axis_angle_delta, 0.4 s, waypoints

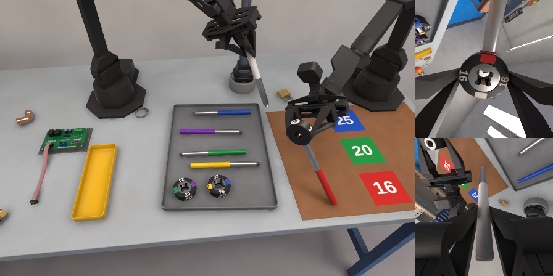R 242 -25 289, -5 61 -79, -57 -67 -48, 15. L 412 81 184, 79 -62 -1, 52 66 54, 59. Camera 839 -132 647, -67 -1 -75, 2 100 -2

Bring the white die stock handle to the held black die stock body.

right position: 4.1 0.6 4.5; rotation: 0.75 -0.66 0.03 7.6; gripper: 0.5
left position: 0.0 0.0 0.0; rotation: 0.97 0.23 -0.07 0.1; gripper: 4.9
